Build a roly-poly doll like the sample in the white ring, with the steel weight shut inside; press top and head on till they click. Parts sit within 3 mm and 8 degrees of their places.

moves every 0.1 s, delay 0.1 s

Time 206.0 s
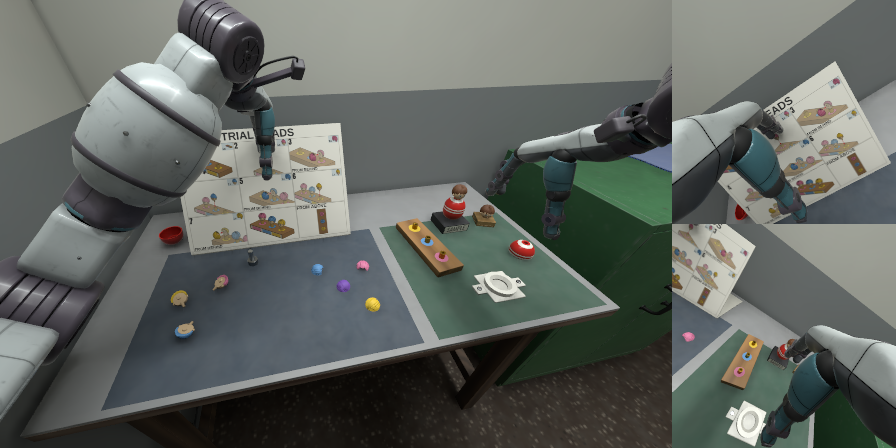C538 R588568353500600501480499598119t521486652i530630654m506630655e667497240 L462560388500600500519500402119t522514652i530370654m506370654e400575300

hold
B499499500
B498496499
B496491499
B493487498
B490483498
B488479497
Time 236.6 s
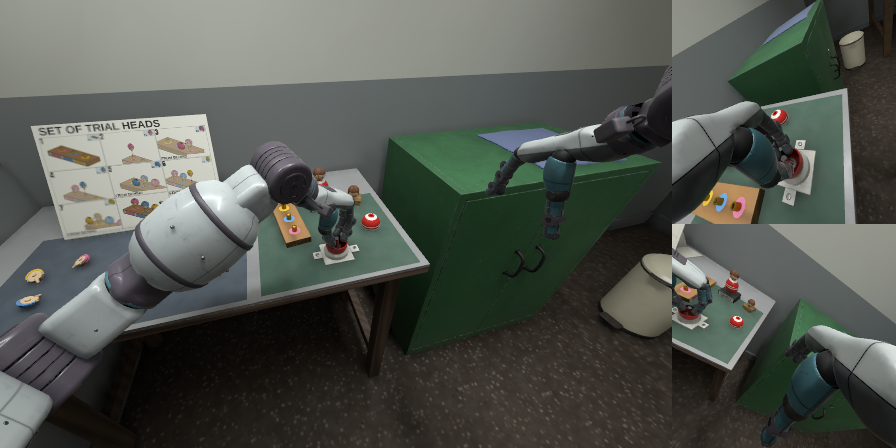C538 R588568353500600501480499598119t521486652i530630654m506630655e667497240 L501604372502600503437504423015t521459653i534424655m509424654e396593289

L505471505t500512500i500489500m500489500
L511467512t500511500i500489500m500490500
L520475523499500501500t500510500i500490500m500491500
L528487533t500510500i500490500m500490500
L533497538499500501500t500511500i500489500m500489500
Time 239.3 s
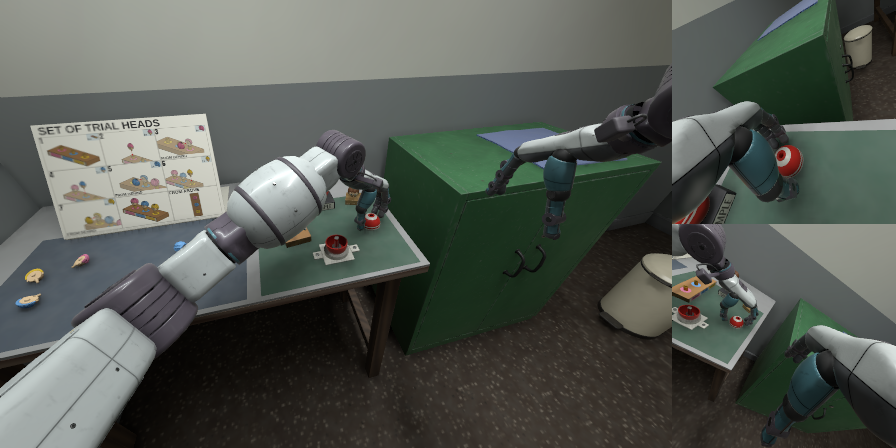C538 R588568353500600501480499598119t521486652i530630654m506630655e667497240 L526611400500600500436499423065t521485653i534399654m509399654e428586306

hold
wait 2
Lt500495500i500504500m500503500
Lt500493500i500505500m500505500
Li500505500
Lt500496500i500505500m500504500
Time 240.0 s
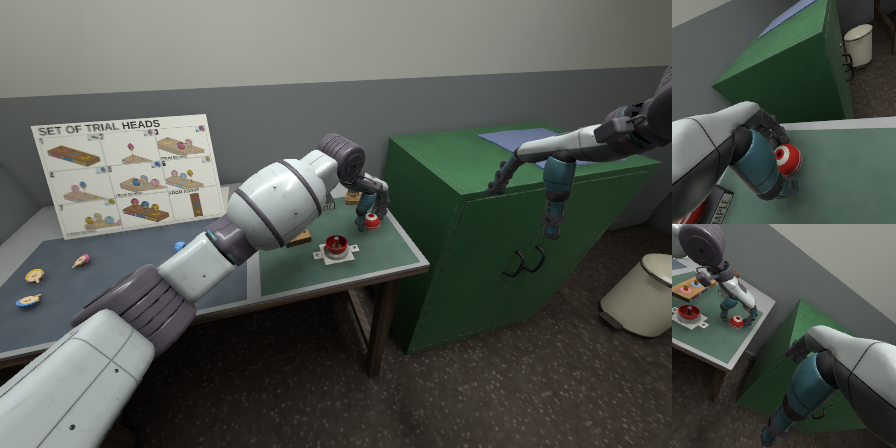C538 R588568353500600501480499598119t521486652i530630654m506630655e667497240 L526612400500600500436500423056t521479653i534404655m509403654e427586306

Lt500497500i500505500m500504500
Lt500497500i500505500m500504500
Lt500501500i499500500m500504500
Li500499500m500504500
Lm500504500
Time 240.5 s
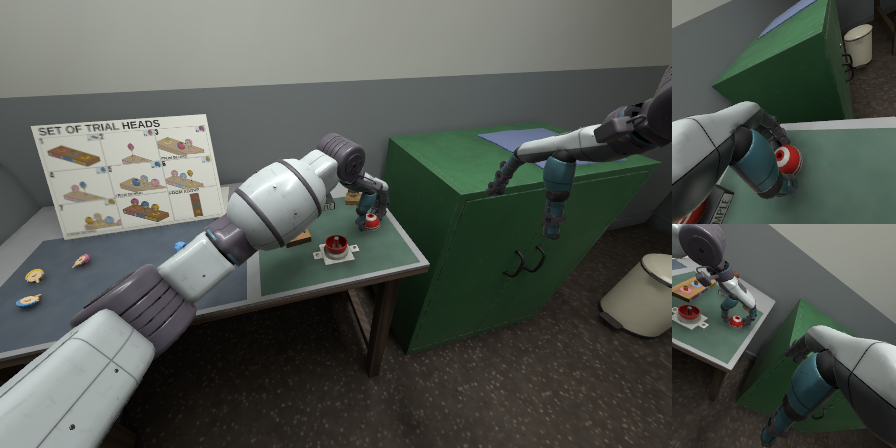C538 R588568353500600501480499598119t521486652i530630654m506630655e667497240 L526612400500600500436500423051t521479653i533407655m509408654e427586306

Lt501493500i500503500m500501500
Lt502479497i499510499m500506498
Lt503467492i499516497m500512496
L500495500t503466491i498517496m499516495
L500486500t503465490i498520495m499518494
L499473499
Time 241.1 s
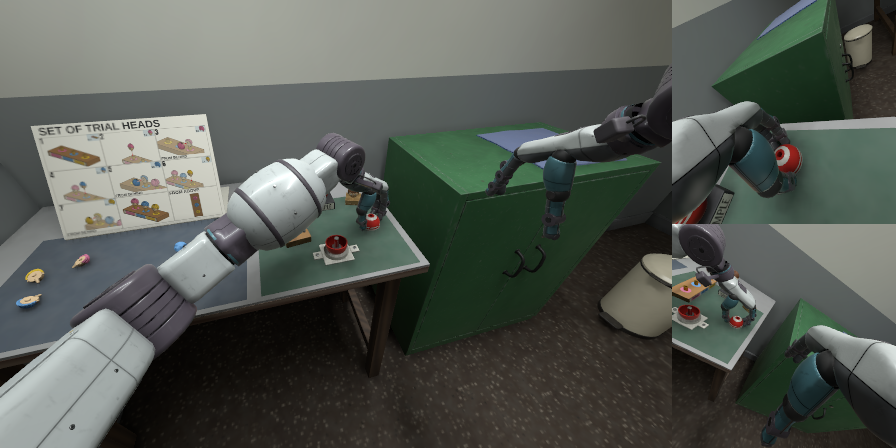C538 R588568353500600501480499598119t521486652i530630654m506630655e667497240 L526611400500600500436500423045t521475653i534408655m509410654e427585306

L497461496m500517495
L491458489i498519496
L481463479e476488498
L472476469e465497491
L466488463e459506484
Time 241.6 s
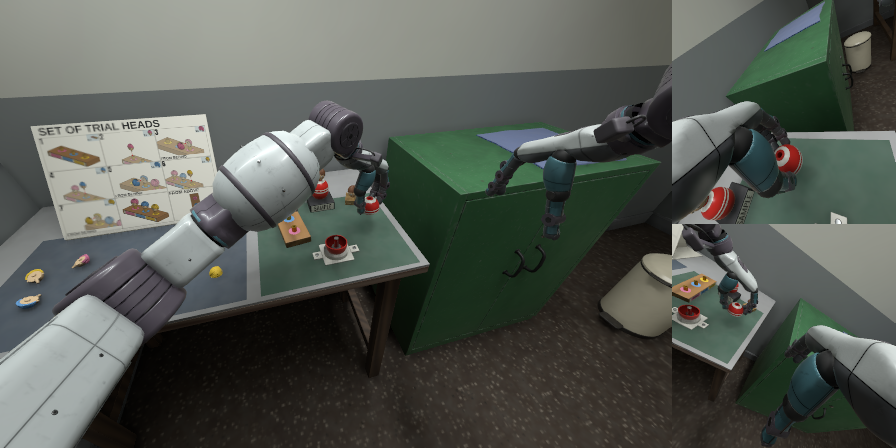C538 R588568353500600501480499598119t521486652i530630654m506630655e667497240 L522594396500600500436500423045t521475653i534408655m509410654e422579307

L465498460e458512480
L465502461
L470507465
L476513473
L484518482
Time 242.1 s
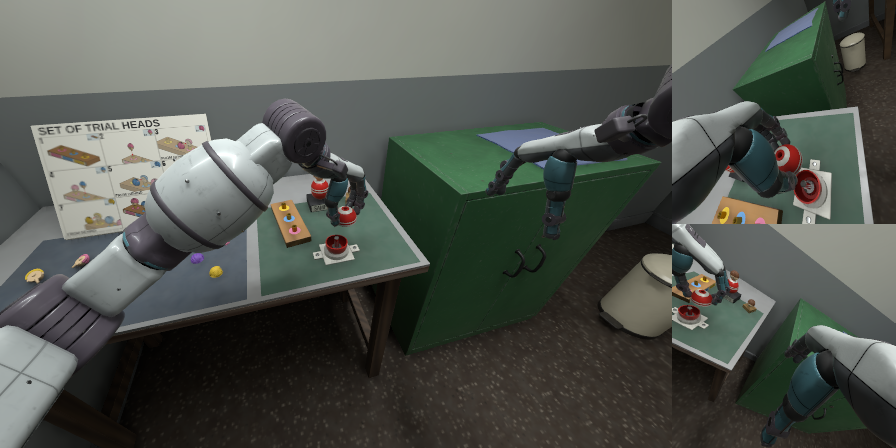C538 R588567353500600501480499598119t521486652i530630654m506630655e667497240 L504592375500600501436501423045t521475653i534408655m509410654e399586295

L492518491
L498513497
hold
hold
hold
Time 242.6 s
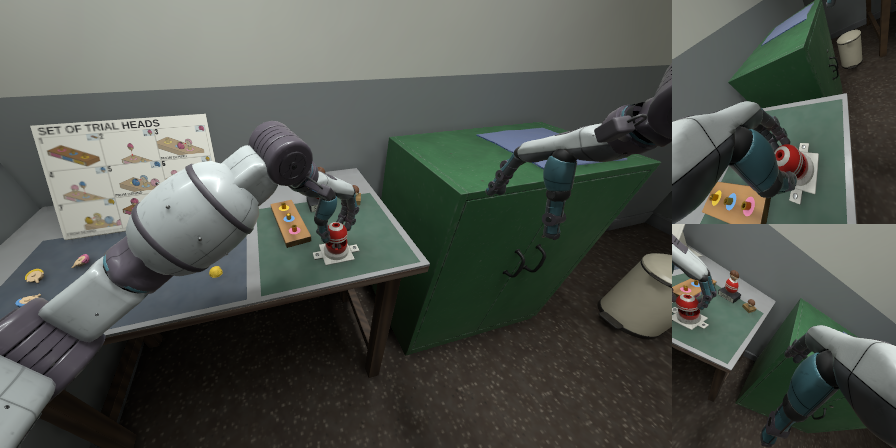C538 R588568353500600501480499598119t521486652i530630654m506630655e667497240 L501598371500600500436500423045t521475653i534408655m509410654e397589292

hold
hold
L500506502500500499500
L500512503
L500514502500500499500
L500511500
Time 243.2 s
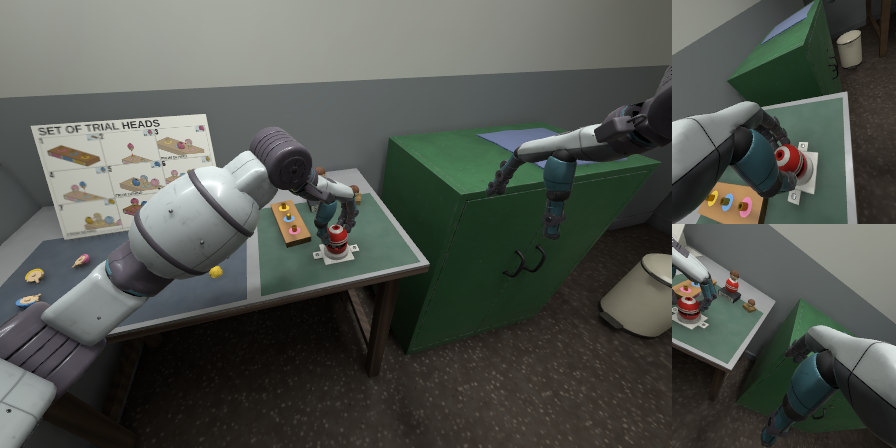C538 R588568353500600501480499598119t521486652i530630654m506630655e667497240 L501602372501600500436500423045t521475653i534408655m509410654e397591291

L500509499
L500507500
L500507500
L501509500
L500512501
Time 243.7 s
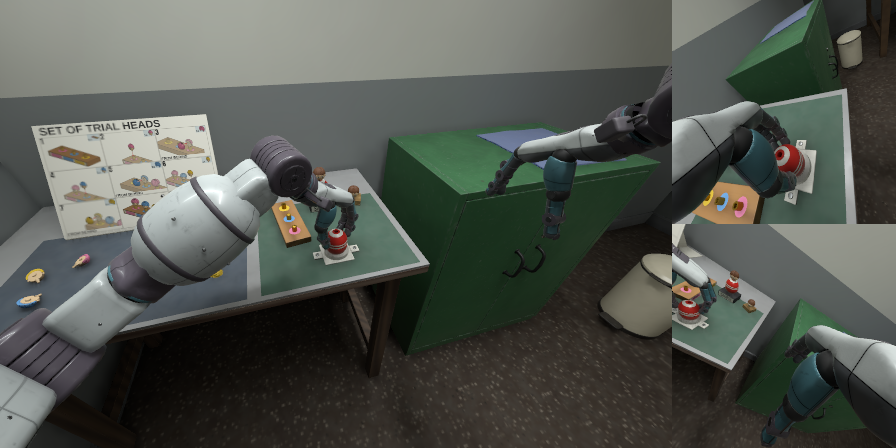C538 R588567353500600501480499598119t521486652i530630654m506630655e667497240 L501604372501600500436501423045t521475653i534408655m509410654e397593291

L500514501
L500516500
L500518500
hold
hold
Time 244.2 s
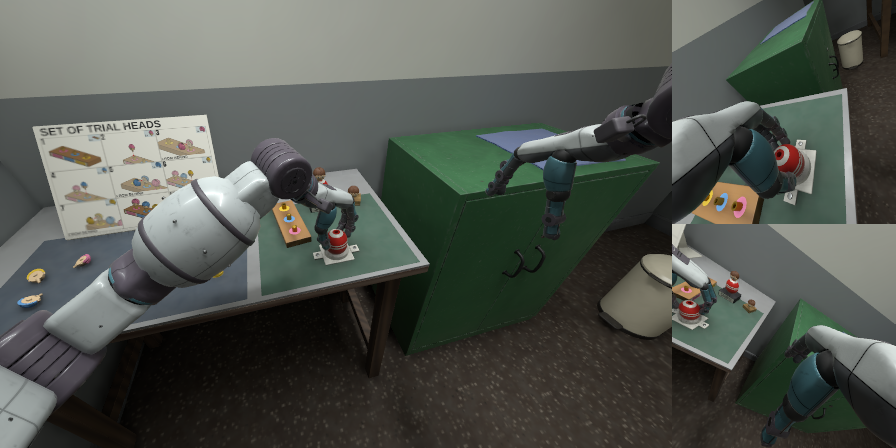C538 R588567354500600501480499598119t521486652i530630654m506630655e667497241 L501604373501600501436502423045t521475653i534409655m509410654e397593291

hold
L500512501
L500506500
L500502500e498497500
L500498500
L500496500
L500495500
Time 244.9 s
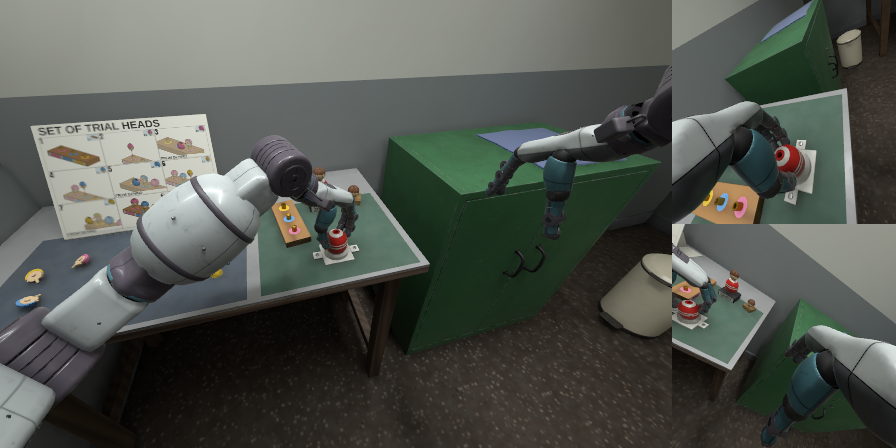C538 R588568353500600501480499598119t521486652i530630654m506630655e667497240 L501604372501600500436500423045t521475653i534409655m509410654e397592290

hold
hold
hold
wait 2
L501502500
L501504499500500501500
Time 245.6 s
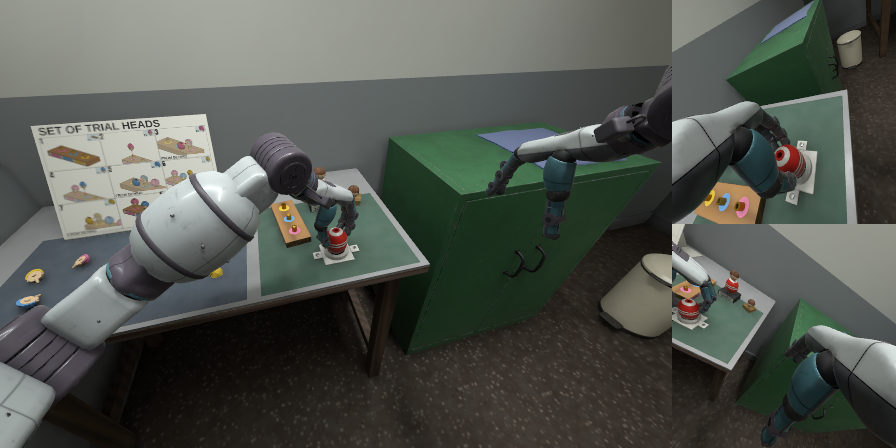C538 R588568353500600501480499598119t521486652i530630654m506630655e667497240 L501603372501600500436501423045t521475653i534409655m509410654e397591291

L501504499
hold
hold
Lt503473494i498514497m500512496
Lt501491499i499505499m500504499
Lt500501500i500499500m500499500
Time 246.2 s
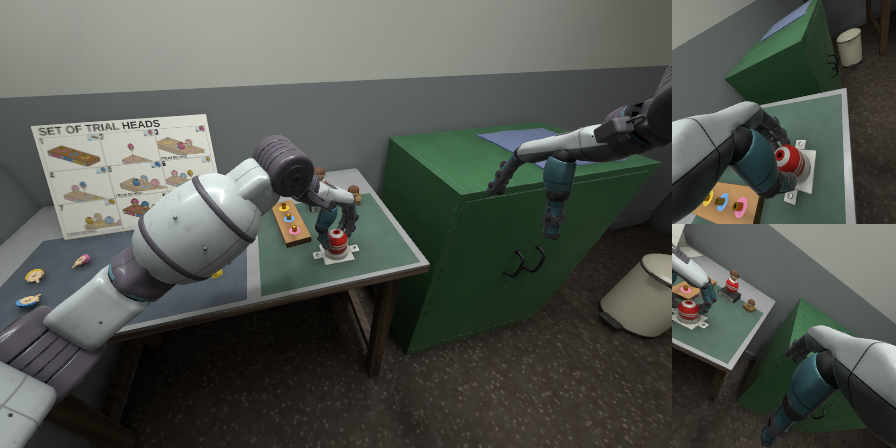C538 R588568353500600501480499598119t521486652i530630654m506630655e667497240 L501604372500600500436500423046t521476653i534409655m509410654e397592291

hold
Li500499500m500499500
Lt500500499i500499500m500499500
Lt500502500i500497500m500497500
Lt500507500i500493500m500493500
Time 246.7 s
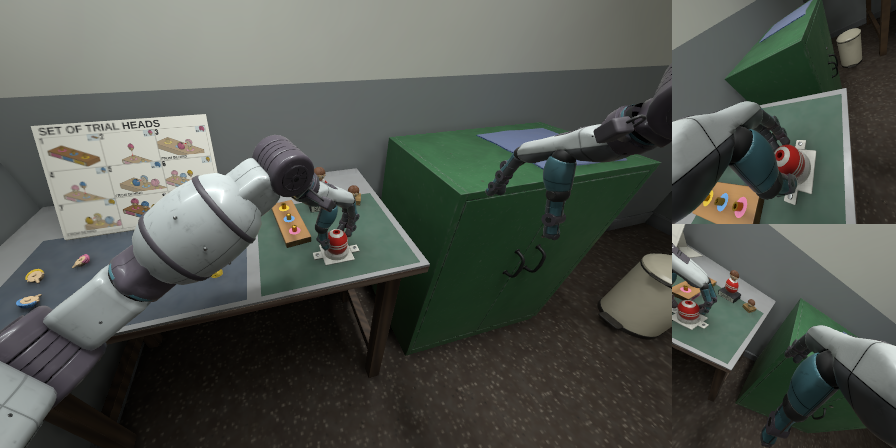C538 R588568353500600501480499598119t521486652i530630654m506630655e667497240 L501604372500600500436500423051t521478653i534406655m509407654e397592291

Lt501506500m500493500
Lt501503500i500498500m500497500
L500499500t501500500
L500491500t500499500
L500480501500499500500t500499500
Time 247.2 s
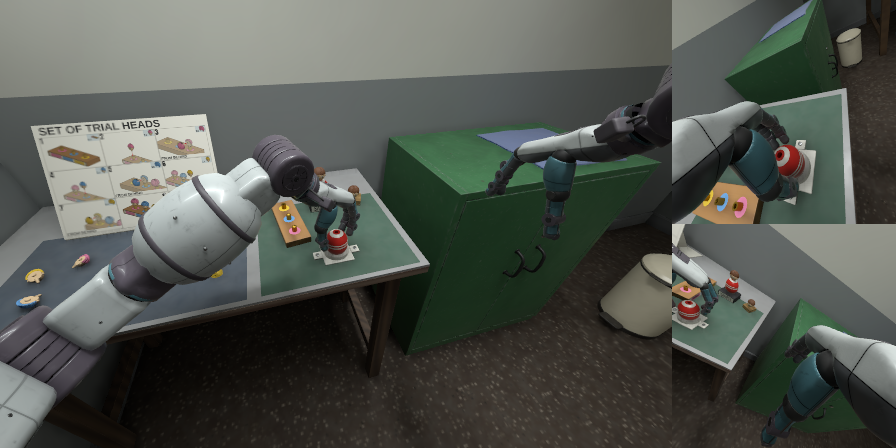C538 R588568353500600501480499598119t521486652i530630654m506630655e667497240 L501604372500600500436500423061t521483653i534401655m509402654e397592291

L501466504500498500500
L502459511500497500500
L506467527500496500500
L510481542500496500500
L511493551500495500500e528480522
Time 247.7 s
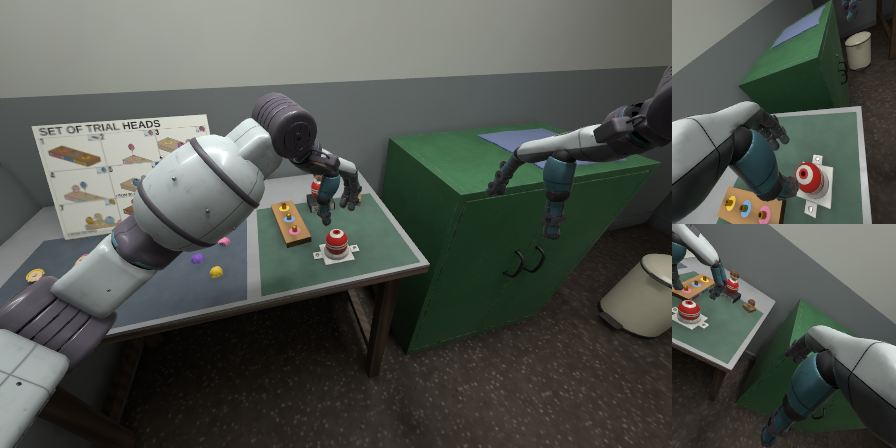C538 R588568354500600501480499598119t521486652i530630654m506630655e667497240 L503588380500600500440500420060t521482653i534402655m509402654e401583298

L512497554500494500500
L512499555501494500500
L512500554502494500500
L511501554502494500500
L511503554501494501500
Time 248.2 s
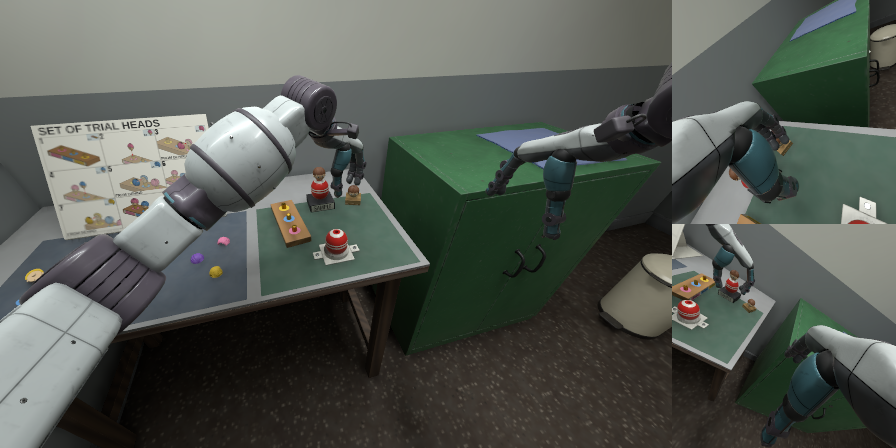C538 R588568353500600501480499598119t521486652i530630654m506630655e667496240 L509586410501600499449499414060t521482653i534402655m509402654e422571310

L512505553501494501500
L512507550502494500500e541477512
L509514539502495500500e530482507
L505520527502496500500e517486505
L502522515502497500500e504492502
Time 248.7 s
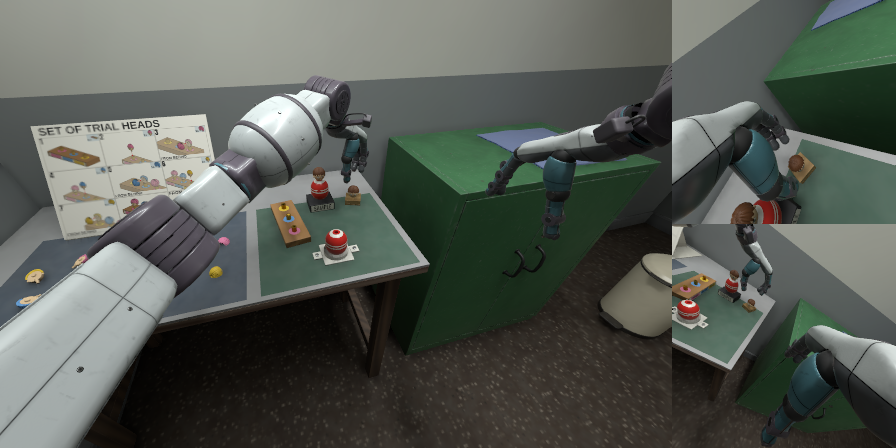C538 R588568353500600500480500598119t521486652i530630654m506630655e667497240 L514591432500600498457499410060t521482653i534402655m509402654e441560316

L500516507e496494501
L499510501e494498500
hold
L500501500
hold
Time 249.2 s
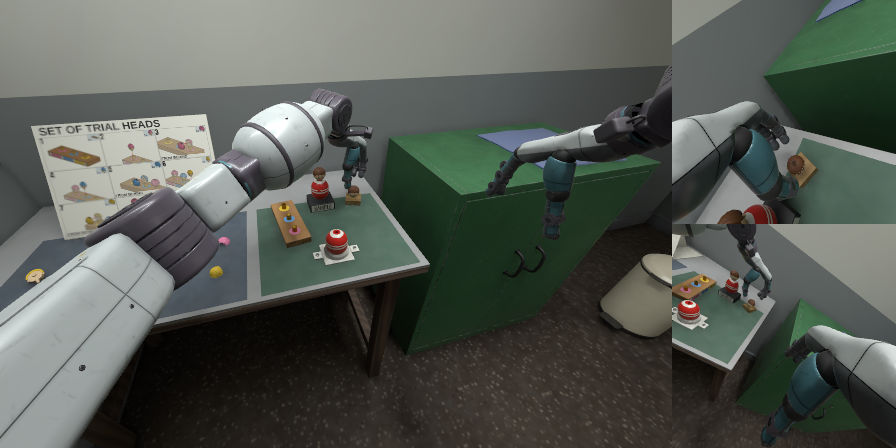C538 R588568353500600501480499598119t521486652i530630654m506630655e667497240 L514596434500600500458500409060t521482653i534402655m509402654e440559316

hold
hold
L501507500t500498500i500502500m500502500
L501515499t500495500i500505500m500505500
L501521499
L500521500t500496500i500505500m500505500
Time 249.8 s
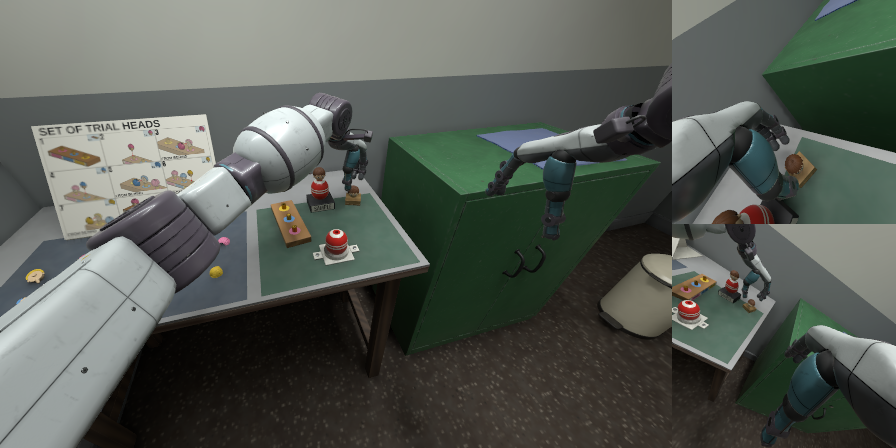C538 R588568353500600501480499598119t521486652i530630654m506630655e667497240 L514600434500600500458500409054t522480653i534405655m509405654e440562316

L500517500t500501500i500501500m501500500
L500512500t500497500i499502500m500502500
L501506500t500500501i500501500m500501500
Li500501500m500501500
L500500500t500496500i500503500m500503500
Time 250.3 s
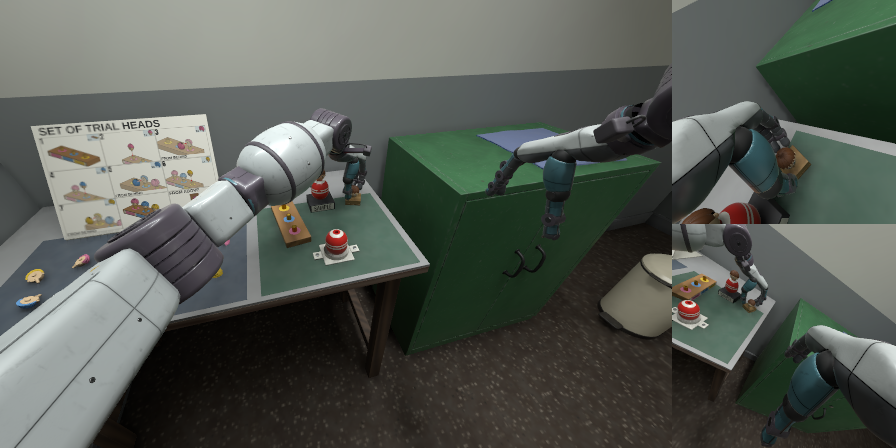C538 R588568353500600501480499598119t521486652i530630654m506630655e667497240 L515606434500600500458500409048t522477653i534408655m509409654e441565315

Lt500498500i500501500m500500501
Lm500499500
Li500499500m500499500
Lt500496500i500504500m500505500
Lt500494500i500505500
Li500505500m500506500
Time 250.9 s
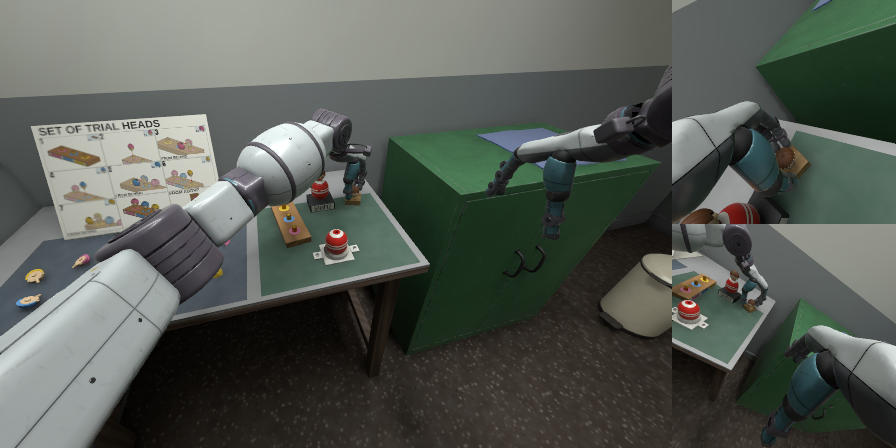C538 R588568353500600501480499598119t521486652i530630654m506630655e667497240 L515606434500600500458500409042t522474654i534411655m509411655e440565315

Lt500495500i500505500m500506500
Lt500495500i500505500m500506500
Lt499500500i500501500m500506500
Lt500493498i499503499m500503498
Lt501479494i499509497m499508496
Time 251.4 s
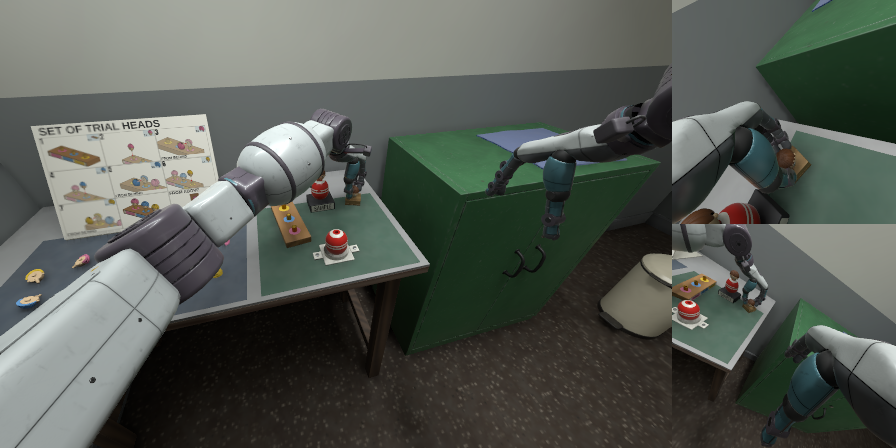C538 R588568353500600501480499598119t521486652i530630654m506630655e667497240 L515606434500600500458500409032t522470654i534416655m509418655e440565315

Lt503468490i498514496m499513494
Lt502475493i499512497m499511496
L500494500t503475493i498512497m500512496
L500485500i498513497
L500472498500498500500t503474492m500512495
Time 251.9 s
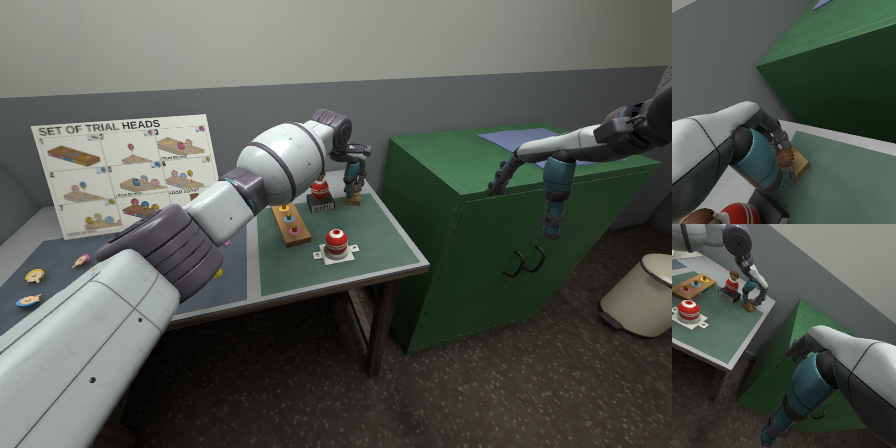C538 R588568353500600501480499598119t521486652i530630654m506630655e667497240 L515605434500600500458500409029t521467653i534417654m509418654e440564315

L499460494500497500500t503473492m499513495e491480503
L497454485500495501500i498514496
L493457473500494501500t503470491i498515496m499514495
L491470460500493500500t504467489i498517495m500515494
L488483452500493500500t504466488m500516494
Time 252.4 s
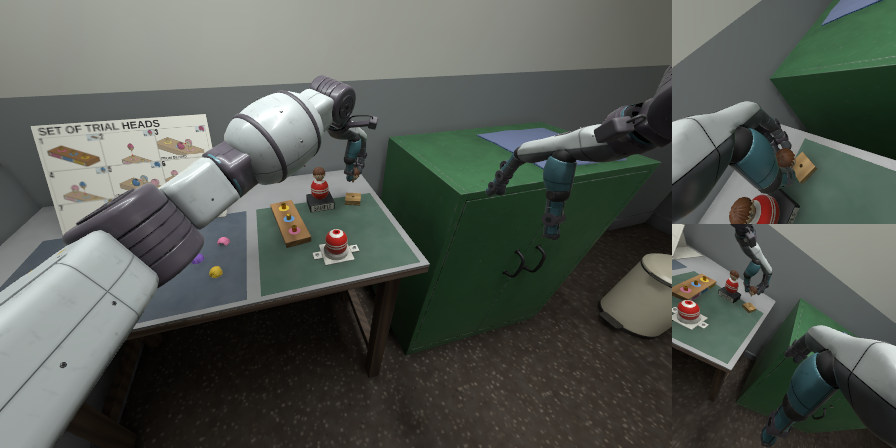C538 R588568353500600501480499598119t521486652i530630654m506630655e667497240 L513585426499600501466501406028t521467653i534417655m508419654e429557315

L487493447499492500500e458510488
L487498445498492500500e461509487
L488500445498492500500e465510486
L488502445499492500500e469511486
L488502446499492500500e471510486
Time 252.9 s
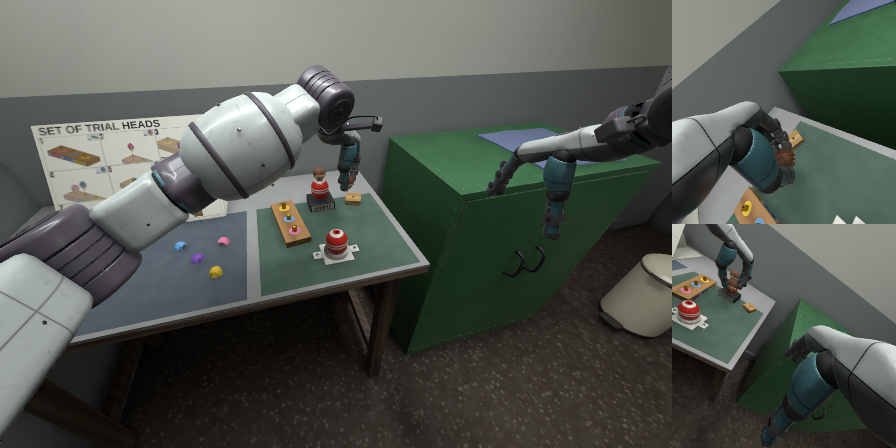C538 R588568353500600501480499598119t521486652i530630654m506630655e667497240 L507582398500600502479501402028t522466653i534417655m509418655e408563307

L488504447498492500500e475510487
L489505453498493500500e480509489
L491508461498493500500e485509490
L494511473498495500500e491508493
L497513485498497501500
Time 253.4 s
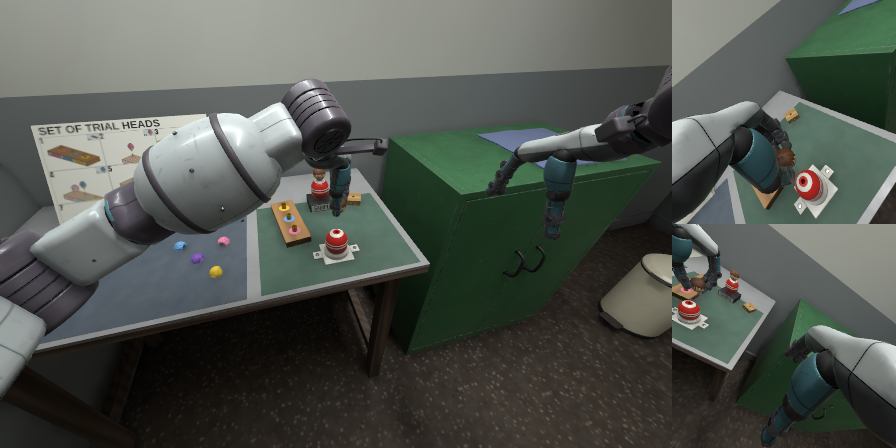C538 R588568353500600501480499598119t521486652i530630654m506630655e667497240 L501584376500600501492501400028t522466653i534417655m509418655e399567302

L500512494
L501507499
hold
hold
hold
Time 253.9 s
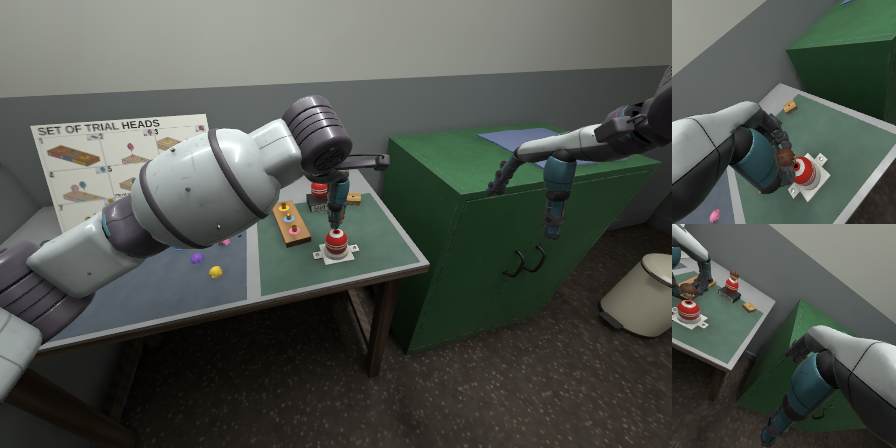C538 R588568353500600501480499598119t521486652i530630654m506630655e667497240 L501588372499600500494500400028t522466653i534417655m509418655e398570301

hold
L500505500499500500500
L500509500497500501500
L501511500
L501508500
L500507499
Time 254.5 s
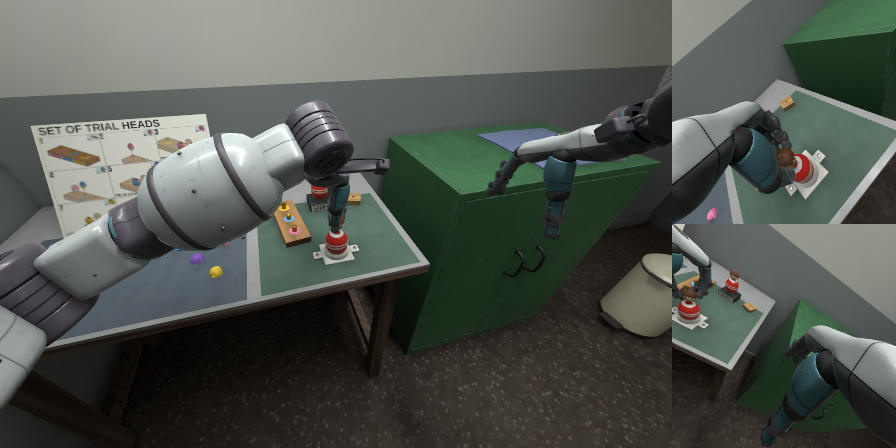C538 R588568353500600501480499598119t521486652i530630654m506630655e667497240 L501592371498600497494497400028t521466653i534417655m509418655e399571301

L500505500
L500507500
L500509500
L500511500
L500512500
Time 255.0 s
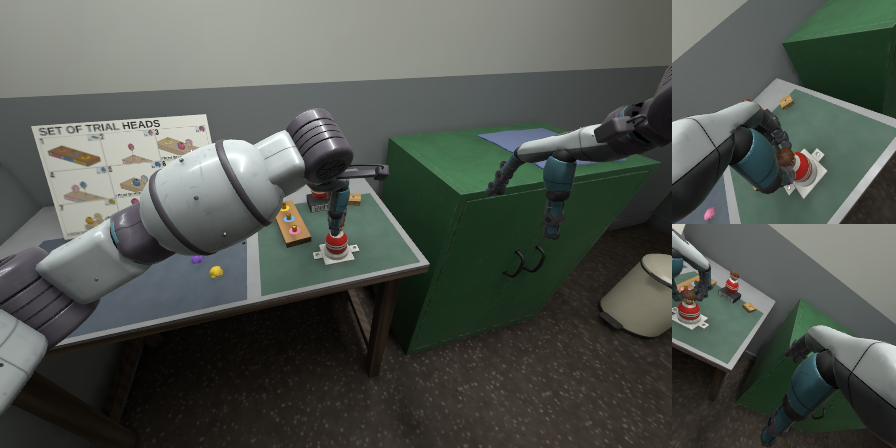C538 R588568353500600501480499598119t521486652i530630654m506630655e667497240 L501594371499600497494497400028t521466653i534417655m509418654e399573300

L500512500
L500514500
L500514501
L500514501
hold
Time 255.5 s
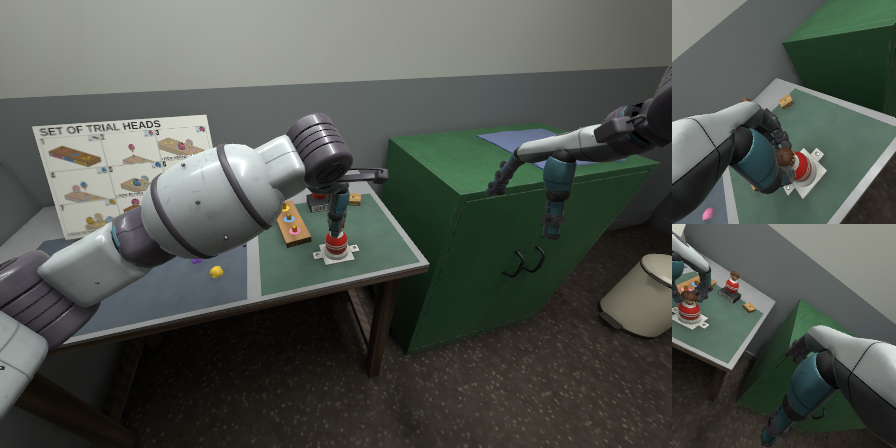C538 R588568353500600501480499598119t521486652i530630654m506630655e667497240 L501597371498600497494497400014t522457651i534419654m509427651e398574300

Lt503475491i497521494m499509497
Lt504480493i497522494m499505499
Lt505479492i497522493
Lt506477492i496523493m500504499
Lt506476491i496523492m500504499
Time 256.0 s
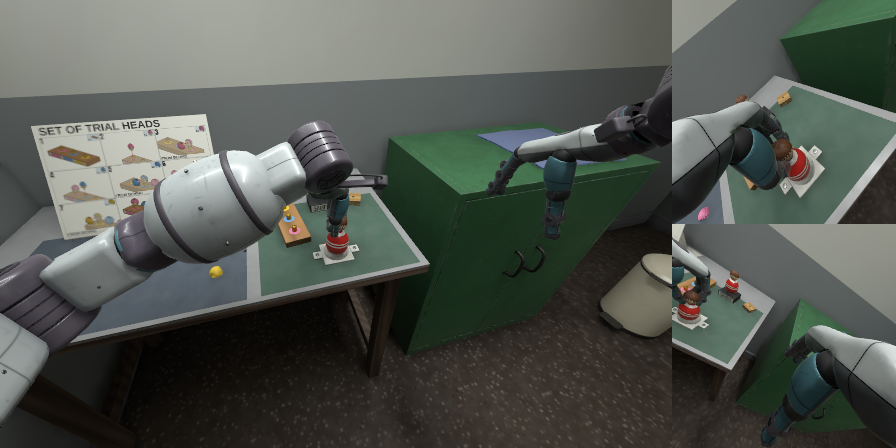C538 R588568353500600501480499598119t521486652i530630654m506630655e667497240 L501597371499600497494497400004t519453650i534421655m508436649e398575300

hold
L499499500
Lt507478492i496523493m500502500
Lt506484495i497520494m500499501
Lt506485495i497519494
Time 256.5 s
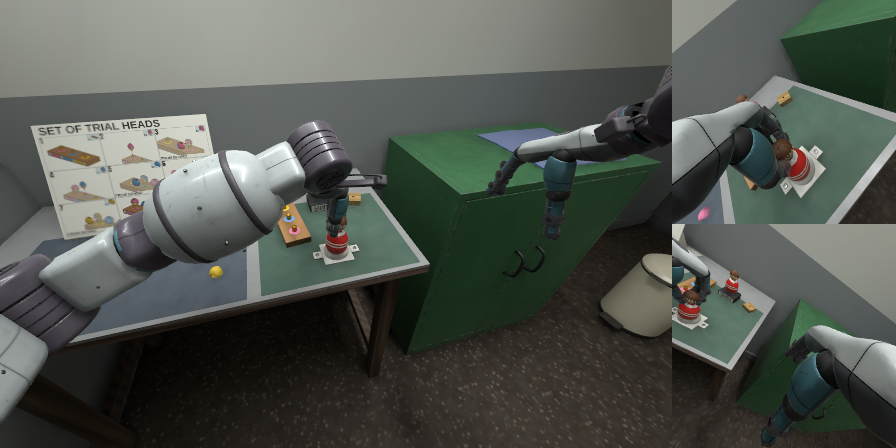C538 R588568353500600501480499598119t521486652i530630654m506630655e667497240 L501597371499600497494497400004t519454651i534421655m508437650e398575299

hold
Lt506483495
hold
Lt507482494m500500499
hold
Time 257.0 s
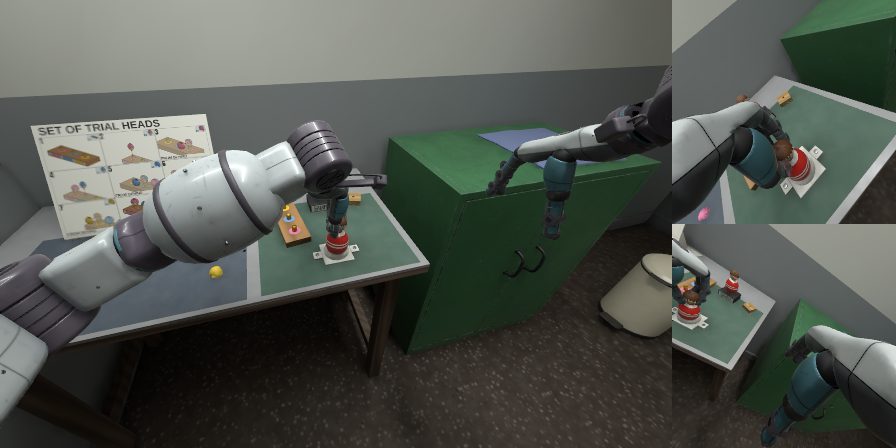C538 R588568353500600501480499598119t521486652i530630654m506630655e667497240 L501597371499600497494497400006t520455652i535422655m508436650e398575299

L500498500t507480493i496519494m500501499
L500497500
L501496500t506479492i496520493
L501496500
hold
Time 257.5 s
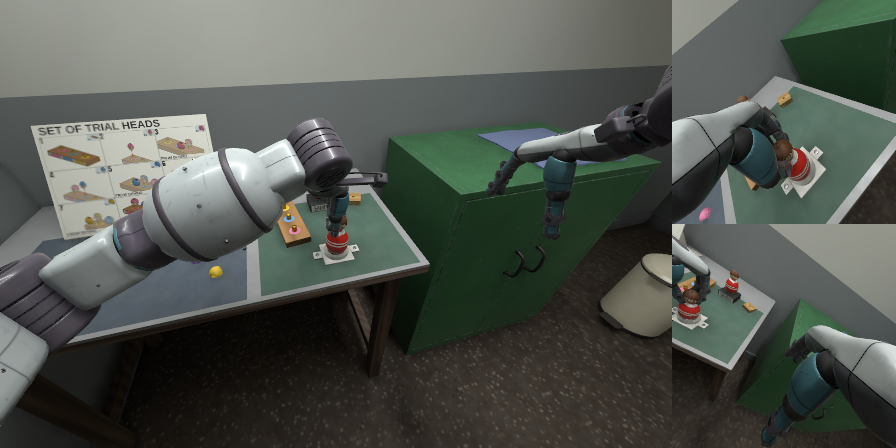C538 R588568353500600501480499598119t521486652i530630654m506630655e667497240 L501596371499600497494497400005t520455651i534421655m508437649e399574300

hold
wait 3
L498500499501500498500
L496501498503500497500e490503493
L495502498505500495500e486506490
L495502498505500495500
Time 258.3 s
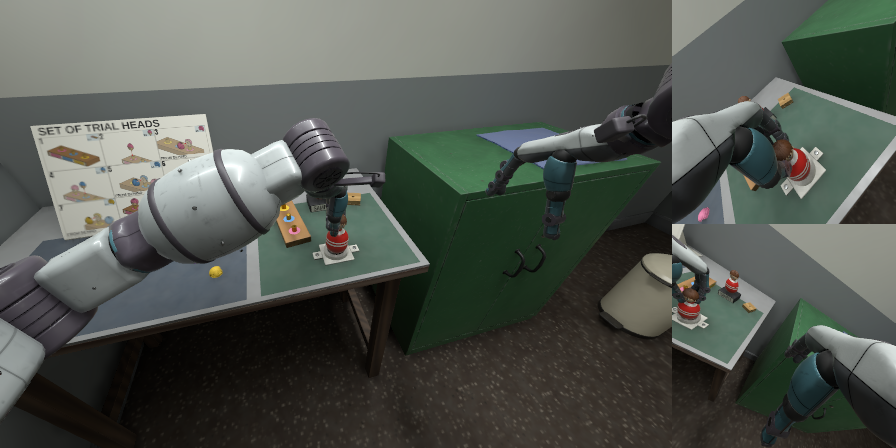C538 R588568353500600501480499598119t521486652i530630654m506630655e667497240 L500596371501600499494499400005t520455651i533421655m508437649e397575298

L496504497504500495500
L497503497504500495500t507480493i497521493m500501500
Lt507478492i497522492m500502499
L500502500t508475490i497524491m500503498
Lt508474490m500503498
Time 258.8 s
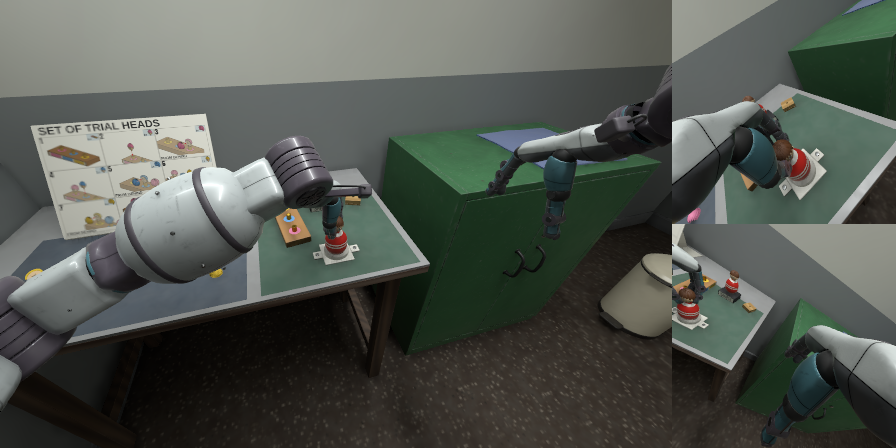C538 R588567353500600501480499598119t521486652i530630654m506630655e667497240 L499597370509599506494507400005t521455651i534421655m508438649e391579293

Lt508473489i496525491m500504498
Lm500503499
hold
hold
Li494526491m500501500
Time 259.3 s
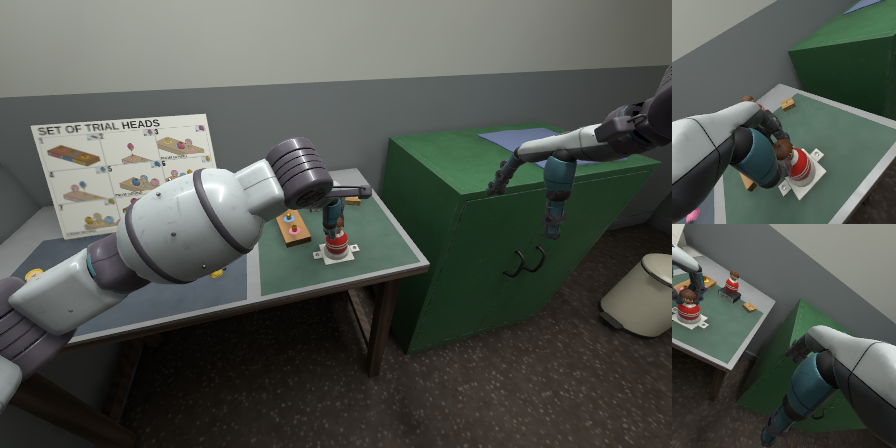C538 R588568353500600501480499598119t521486652i530630654m506630655e667497240 L499598371509599506494507400003t521454651i535422655m508440648e391579293

L500500499
hold
hold
hold
L500501500t506479493i498521493
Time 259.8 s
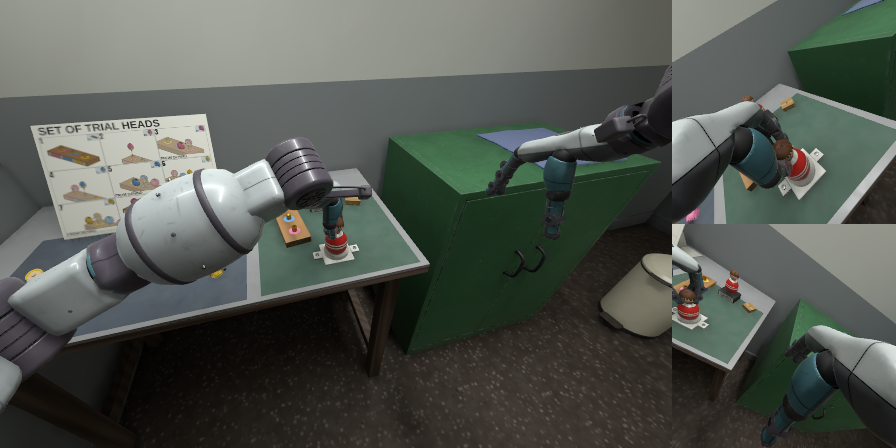C538 R588568353500600501480499598119t521486652i530630654m506630655e667497240 L499598370509599506494507400004t521454651i533421655m508440649e391579293

Lt502493498i499507498
Lt500501500i499500500m500499500
Li499499500
Li499499500m500498500
Lt500500499
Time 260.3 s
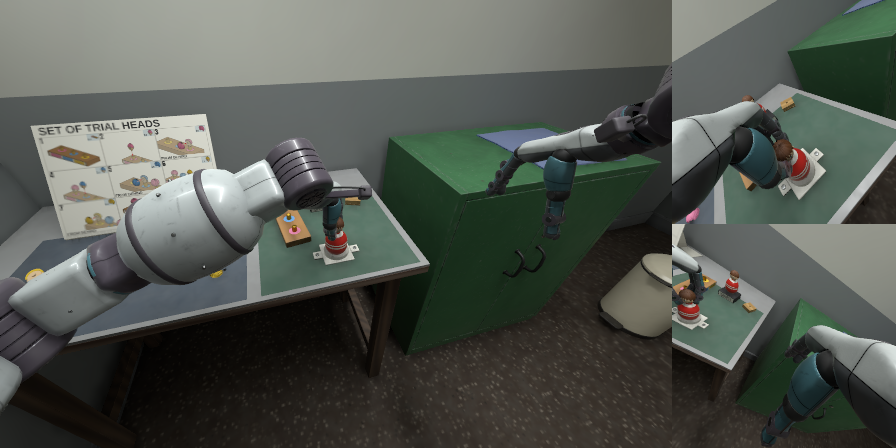C538 R588568353500600501480499598119t521486652i530630654m506630655e667497240 L499598370509599506494507400007t521457652i533419655m508439648e391580293

Lt500502500i500498500m500496501
Lt500508501i500495500m501487503
Lt501514501i501491499m501478504
Lt501514501i501489499m501476504
Lt500513501i501490499m500476504
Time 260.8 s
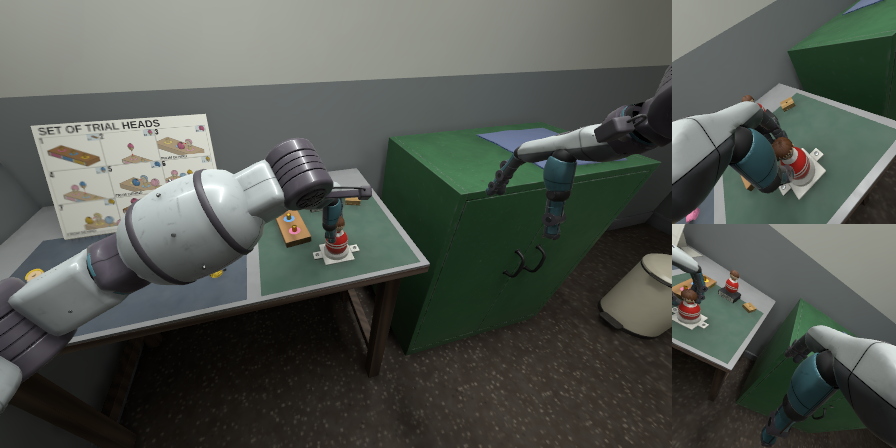C538 R588568353500600501480499598119t521486652i530630654m506630655e667497240 L499598370509599506494507400029t521466652i533412655m509423651e391580293

Li500494500m500486502
Lt500505500i500499500m500495501
Li500502500
hold
Li500502500
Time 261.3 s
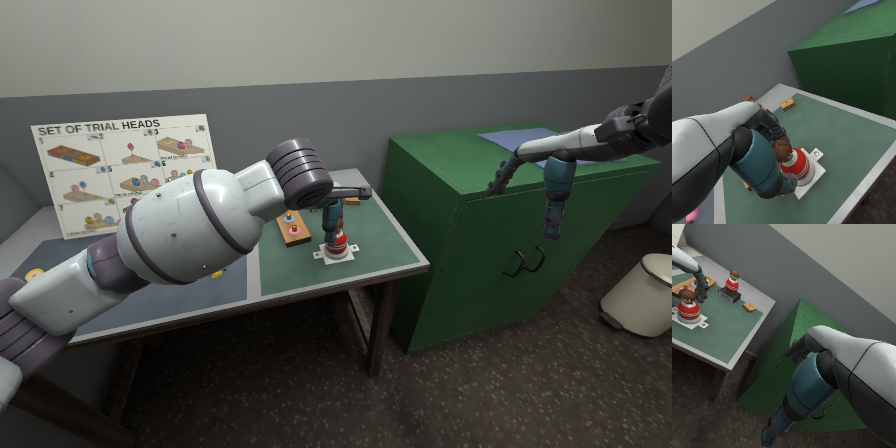C538 R588568353500600501480499598119t521486652i530630654m506630655e667497240 L499598370509599506494507400050t521477653i534406654m509406654e391580293

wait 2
L502492500500500501500
L504484500499500502500
L505477501497500504500
L504476501496499505500
L502477502496499505500e511477514
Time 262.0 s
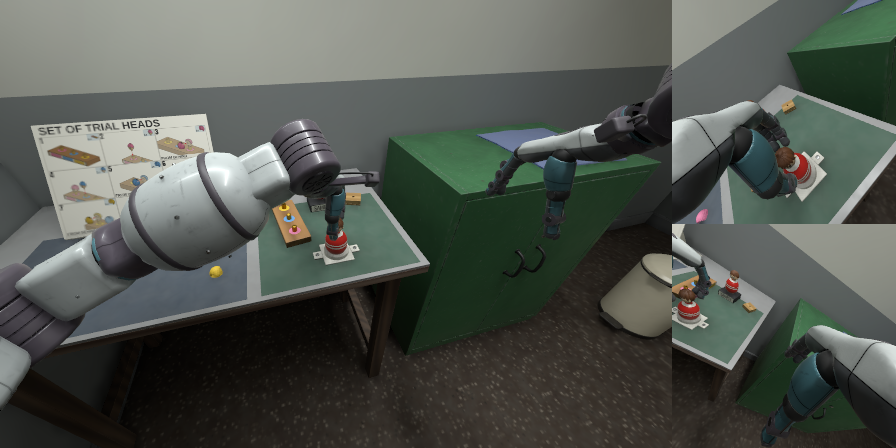C538 R588568353500600501480499598119t521486652i530630654m506630655e667497240 L500591370505600504494504400050t521477653i534407654m509406654e394576296

L502482502497500504500
L501490502
L500497501
hold
hold
hold
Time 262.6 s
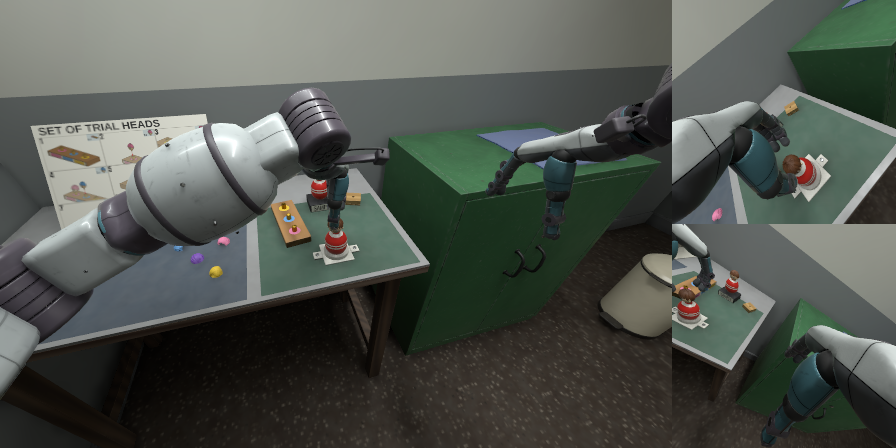C538 R588568353500600501480499598119t521486652i530630654m506630655e667497240 L501585371501600500495500400050t521477653i534407654m509406654e398569301

Lt500498500i500503500m500504500
Lt500494500i500507500m500507500
Lt500491500i500509500m500510500
Lt500490500i500511500m500511500
Lt500490500i500511500m500511500
Lt500491500i500511500m500511500
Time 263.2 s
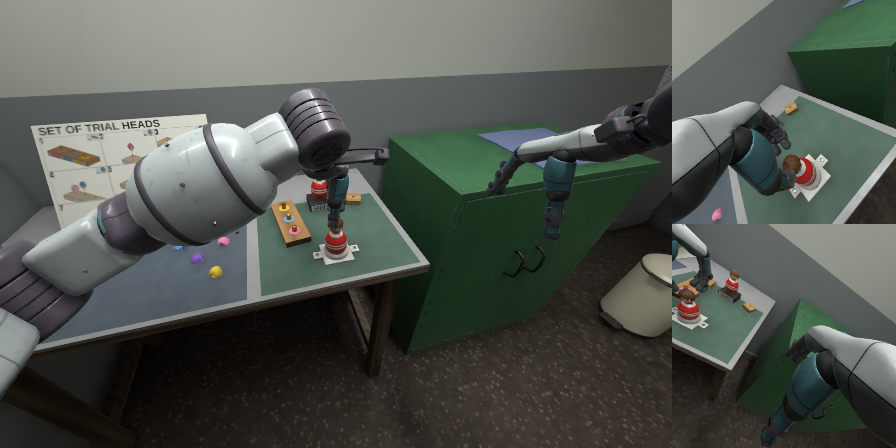C538 R588568353500600501480499598119t521486652i530630654m506630655e667497240 L501585371501600500495500400029t521467653i534418655m509418655e398569301

Lt500491500i500505500m500505500
Lt500496501i500505500m500504500
Lt501495499i499504499m500504499
Lt500501500i500501500m500502500
Lt500498500i500501500
